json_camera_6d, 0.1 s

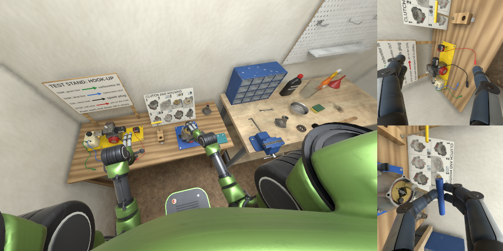R -1 3 866, -52 -55 66, -15 -70 -70, 7, tips 0 -12 144, 12 13 146, -12 12 146. L -328 119 734, -21 -28 94, 18 93 32, 126, tips 0 75 145, 12 -74 147, -12 -74 147. Base. Head -12 58. Camera 1834, 0 -53 -85
{"right": {"position": [-0.001, 0.003, 0.866], "rotation": [-0.843, 0.462, -0.275, -0.152, -0.695, -0.702], "gripper": 0.007, "thumb": [0.000, -0.012, 0.144], "index": [0.012, 0.013, 0.146], "middle": [-0.012, 0.012, 0.146]}, "left": {"position": [-0.328, 0.119, 0.734], "rotation": [0.962, -0.232, 0.144, 0.176, 0.930, 0.322], "gripper": 0.126, "thumb": [0.000, 0.075, 0.145], "index": [0.012, -0.074, 0.147], "middle": [-0.012, -0.074, 0.147]}, "base": [0.000, 0.000, 0.000], "head": [-0.208, 1.014]}

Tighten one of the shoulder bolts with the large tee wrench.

{"right": {"position": [-0.003, -0.001, 0.866], "rotation": [-0.843, 0.463, -0.274, -0.152, -0.694, -0.703], "gripper": 0.000, "thumb": [0.000, 0.012, 0.131], "index": [0.012, -0.008, 0.137], "middle": [-0.012, -0.009, 0.136]}, "left": {"position": [-0.328, 0.120, 0.734], "rotation": [0.962, -0.232, 0.144, 0.176, 0.930, 0.322], "gripper": 0.126, "thumb": [0.000, 0.075, 0.145], "index": [0.012, -0.074, 0.147], "middle": [-0.012, -0.074, 0.147]}, "base": [0.000, 0.000, 0.000], "head": [-0.208, 1.014]}
